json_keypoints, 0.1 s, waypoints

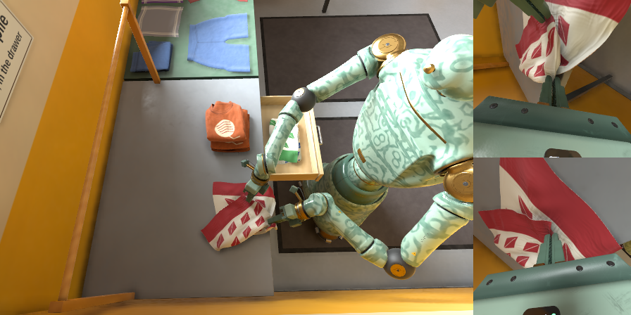R 622 37 823, 34 28 -90, -70 -56 -44, 2. L 563 149 831, 79 -2 -61, -60 14 -79, 4. Base. Camera 737 320 1896, -9 -40 -91, -97 24 -1
{"right": {"points": [580.7, 3.3, 930.7, 629.5, 43.5, 828.1, 613.8, 31.0, 818.2]}, "left": {"points": [467.7, 151.7, 904.2, 555.8, 151.0, 821.9, 570.1, 147.8, 840.7]}, "base": [0.0, 0.0, 0.000]}

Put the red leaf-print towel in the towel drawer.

{"right": {"points": [581.0, 3.3, 931.2, 629.3, 43.4, 828.4, 613.8, 31.0, 818.6]}, "left": {"points": [468.2, 152.3, 904.9, 557.5, 151.4, 824.1, 569.5, 148.6, 839.9]}, "base": [0.4, 0.2, 0.001]}
